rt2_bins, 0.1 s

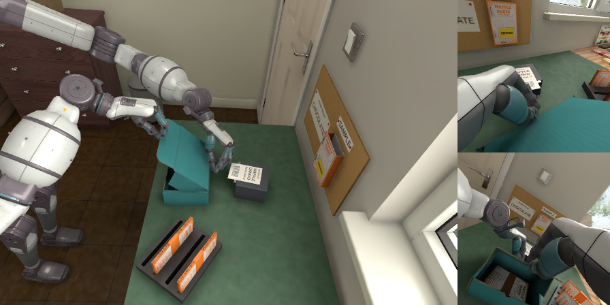R 686 -1 971, 40 6 -92, 92 3 40, 0, tips 21 49 153, 30 64 154, 6 58 150. L 867 5 812, -14 -56 -82, -97 24 0, 0, tips 20 -53 152, 30 -66 155, 6 -64 154. Base. Camera 873 -661 1570, 4 70 -71, 100 1 7

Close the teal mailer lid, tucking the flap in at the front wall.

0 123 128 120 129 123 128 254 128 129 128 128 128 128 128 128 128 128 128 128 128 128 128 255 129 125 127 128 130 127 128 129 128 128 128 128
